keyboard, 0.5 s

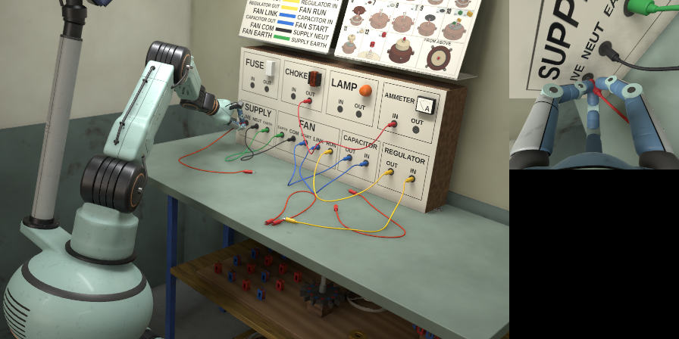R -13 540 1995, 63 48 61, -35 88 -33, 5, tips 0 -9 143, 12 4 146, -10 4 146. Base. Camera 630, 2 34 94, 100 -7 0

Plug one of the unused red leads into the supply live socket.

> d2 w2 x5
